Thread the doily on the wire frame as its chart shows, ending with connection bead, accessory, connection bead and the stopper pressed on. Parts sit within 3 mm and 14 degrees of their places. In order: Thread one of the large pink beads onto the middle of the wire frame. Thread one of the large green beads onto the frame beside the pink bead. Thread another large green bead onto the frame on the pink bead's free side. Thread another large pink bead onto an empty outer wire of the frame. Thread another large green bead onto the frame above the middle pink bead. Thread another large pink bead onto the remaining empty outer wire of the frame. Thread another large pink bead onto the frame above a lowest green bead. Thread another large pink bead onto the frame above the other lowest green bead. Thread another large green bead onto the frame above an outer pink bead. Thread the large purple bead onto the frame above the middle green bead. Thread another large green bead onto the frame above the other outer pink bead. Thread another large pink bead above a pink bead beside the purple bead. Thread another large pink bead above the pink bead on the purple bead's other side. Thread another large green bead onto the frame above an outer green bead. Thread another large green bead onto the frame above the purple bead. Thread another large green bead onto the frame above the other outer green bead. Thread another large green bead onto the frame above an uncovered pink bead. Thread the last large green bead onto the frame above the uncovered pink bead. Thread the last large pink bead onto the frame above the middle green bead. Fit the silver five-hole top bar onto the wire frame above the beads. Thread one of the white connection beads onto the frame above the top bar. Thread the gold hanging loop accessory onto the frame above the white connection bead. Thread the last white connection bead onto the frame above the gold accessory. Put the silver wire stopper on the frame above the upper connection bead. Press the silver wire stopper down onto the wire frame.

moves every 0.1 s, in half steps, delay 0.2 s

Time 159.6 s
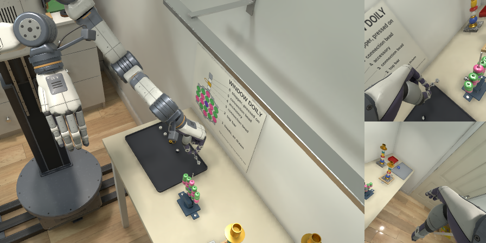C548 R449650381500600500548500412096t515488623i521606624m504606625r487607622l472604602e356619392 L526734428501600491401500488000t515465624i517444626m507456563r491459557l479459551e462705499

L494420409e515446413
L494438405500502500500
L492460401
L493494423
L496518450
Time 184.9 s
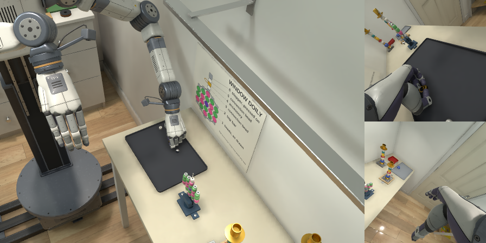C548 R449650381500600500548500412096t515488623i521606624m504606625r487607622l472604602e356619392 L506774468500600500474500597003t518466605i519442607m507456572r490460564l479460558e474683556

L505436481500496500500m500500497r500500497l500500498
L507428460500486500500
L513434444500472500500m500500497r500499497l500499498
L516442432500462500500
L519446429500456500500m500500497r500499498l500499498
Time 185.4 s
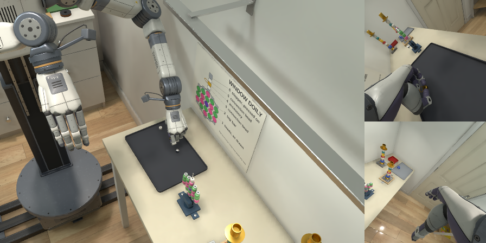C548 R449650381500600500548500412096t515488623i521606624m504606625r487607622l472604602e356619392 L507764465500600500472500596002t518466606i519442608m507456567r490460560l479460554e476679557

L519448429500456500500
L519448427500454500500m500499498r500499498l500499498
L517448428500456500500
L515448428500456500500
L516450430500458500500
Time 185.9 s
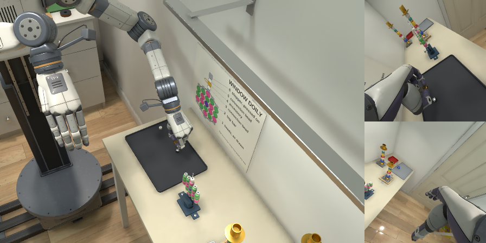C548 R449650381500600500548500412096t515488623i521606624m504606625r487607622l472604602e356619392 L511751449500600500442500581002t518466606i519442608m507456564r490458557l478459552e472692547

L516452430500458500500
L517450428500456500500
L519448427502456499500
L518450429502456499500
L519448427502460499500
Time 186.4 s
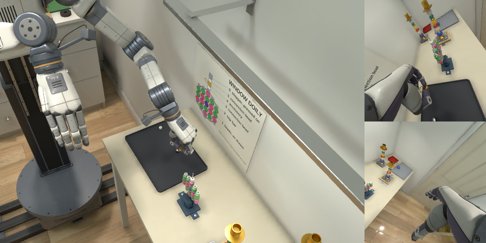C548 R449650381500600500548500412096t515488623i521606624m504606625r487607622l472604602e356619392 L516739432499600500417500556003t518466606i519442608m507455563r490458556l478458551e470700525

L519444422500468500500
L521438413499478498500
L522440405499488498500
L521450406
L517474423
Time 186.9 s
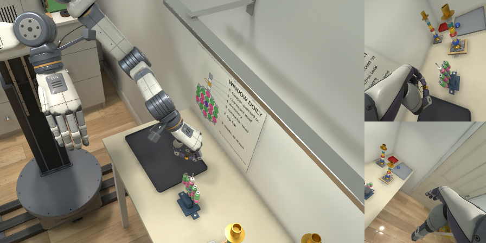C548 R449650381500600500548500412096t515488623i521606624m504606625r487607622l472604602e356619392 L520726414499600500404499529003t518466606i519442608m507455563r490458556l478458551e470698498

L513500449
L508510477
hold
L500500500
hold
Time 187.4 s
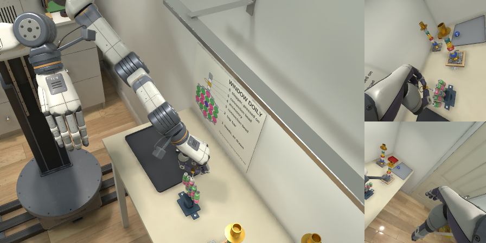C548 R449650381500600500548500412096t515488623i521606624m504606625r487607622l472604602e356619392 L524721399500600500404500527003t518466606i519442608m507455563r490458556l478458551e469690481

hold
hold
hold
hold
hold
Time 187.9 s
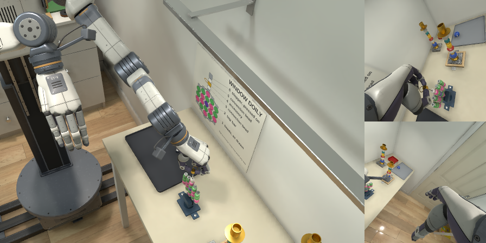C548 R449650381500600500548500412096t515488623i521606624m504606625r487607622l472604602e356619392 L524721399500600500404500527003t518466606i519442608m507455563r490458556l478458551e469690481

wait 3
L502502499503500497500
L502506499506500493500
L502514499506500493500
L500524500
L500538500
L500546500
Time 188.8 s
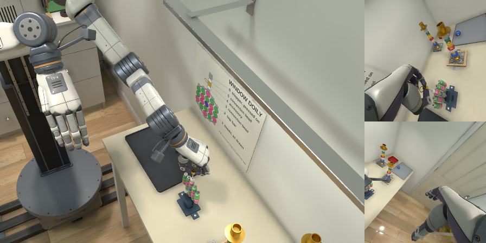C548 R449650381500600500548500412096t515488623i521606624m504606625r487607622l472604602e356619392 L525723399503600503404503527003t518466606i519442608m507455563r490458556l478458551e469690481

L500536500
hold
hold
hold
hold
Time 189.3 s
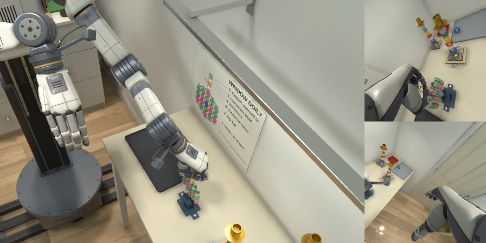C548 R449650381500600500548500412096t515488623i521606624m504606625r487607622l472604602e356619392 L525730399504600503404503527003t518466606i519442608m507455563r490458556l478458551e467692481

hold
Lt500498499i500504498
L500496500t500499500i500501500
L500488500t500502500i500498500
L498480505t500504500i500496500
L489484531t500507500i500492499m500501502r500501502l500501501
L480500561t499505500i499493499m500501506r500501504l500502504e511530567
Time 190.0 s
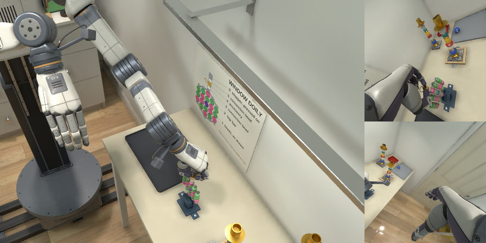C548 R449650381500600500548500412096t515488623i521606624m504606625r487607622l472604602e356619392 L525729399504600503404503527005t518468606i518441609m507455563r490458556l478458551e468692481

L471520591t499501500i499496499m500502507l501503504
L468534603t500499500m500501507r500501506l501501505
L465542606i500501500m500500505
L465544606501496502500m500499504r500500504l500500503
L464544605501488502500r500500502
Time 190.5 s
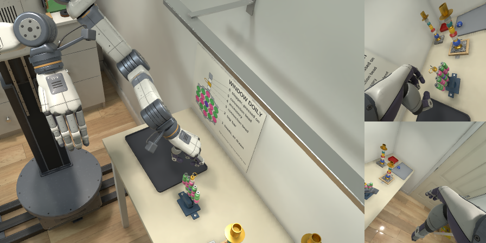C548 R449650381500600500548500412096t515488623i521606624m504606625r487607622l472604602e356619392 L519731415504600503404503527012t517472606i517434607m507457571r491460562l479461556e469699497

L465544606499480503500r500500502l500500502
L466546608498474501500e472522592
L465546606498472501500e469516590
L465546606499470503500
L467544606499472503500
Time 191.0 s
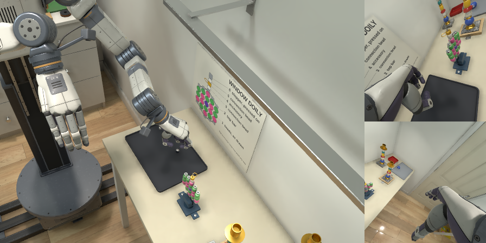C548 R449650381500600500548500412096t515488623i521606624m504606625r487607622l472604602e356619392 L510742440503600502401503515012t518472606i518434608m507456574r491460566l479461559e463706521

L465546606499472503500
L465544606499472503500
L463544607499472503500e451500580
L465544606501472502500e451496580
L467548601500476500500e451492573
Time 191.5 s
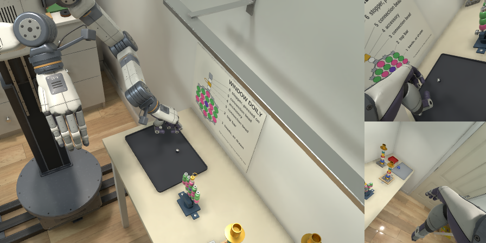C548 R449650381500600500548500412096t515488623i521606624m504606625r487607622l472604602e356619392 L502752465501600500400501491012t518472606i518434608m507456574r491460566l479461559e453709541

L470552593500480500500e450492565
L478552566500488500500e461494545
L487548536e476498521
L496532511
L499516503
